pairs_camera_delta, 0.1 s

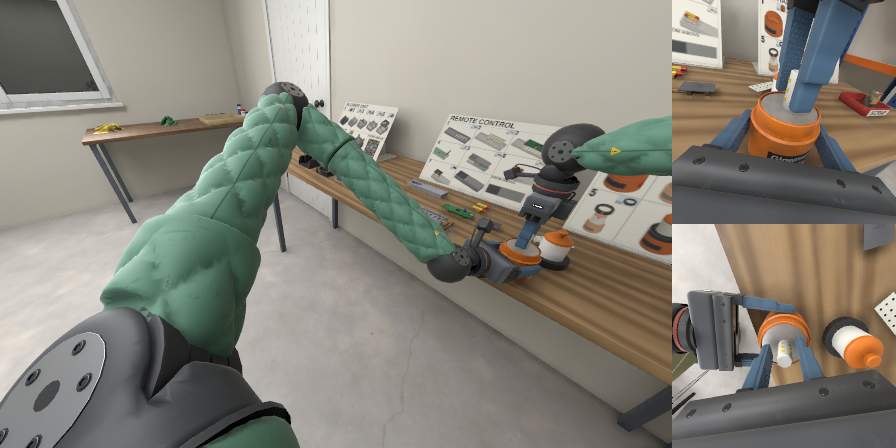R 442 36 552, 1 84 54, 79 -34 51, 34. L 440 81 578, 95 -1 31, 27 52 -81, 83. Base. Camera 425, -1 -84 -54

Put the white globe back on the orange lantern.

R: position x=+0 y=-12 z=-8 | L: position x=+0 y=+0 z=+0 rotation rx=-0.1 ry=-0.2 rz=+0.1 grip=-10 | base forward=+0 left=+0 turn_left=+0.0
